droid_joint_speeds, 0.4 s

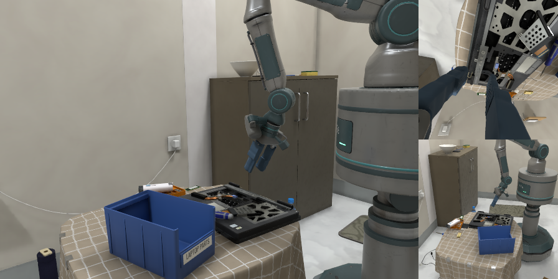R joints 6 60 136 10 -41 32, 435 -73 133, 40 -16 -90, 69 70 18, 41. Torso joints 118. Camera 421 968 420, 14 -97 -18, -99 -14 -3

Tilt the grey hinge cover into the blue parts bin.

[0.00, 0.21, -0.10, -0.02, -0.12, 0.07, 0.55, 0.000]
